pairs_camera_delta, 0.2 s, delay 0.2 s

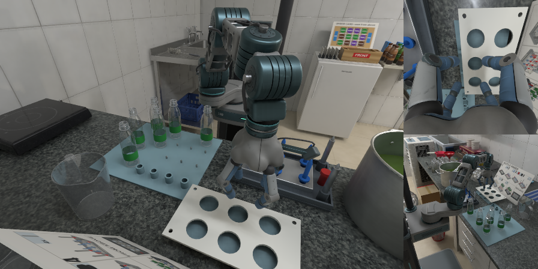R 112 123 472, -1 83 56, -93 19 -30, 72, tips 0 -45 157, 45 0 158, 0 46 157, -45 0 158. Base. Camera 484, 1 -84 -55

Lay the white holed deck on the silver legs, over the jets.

position x=+3 y=+58 z=-33 rotation rx=-1.0 ry=-0.9 rz=-0.4 grip=+1 thumb thumb_x=+0 thumb_y=+0 thumb_z=+0 index index_x=+1 index_y=+0 index_z=+0 middle middle_x=+0 middle_y=+0 middle_z=+0 ring ring_x=+0 ring_y=+0 ring_z=+0 | base forward=+0 left=+0 turn_left=+0.0
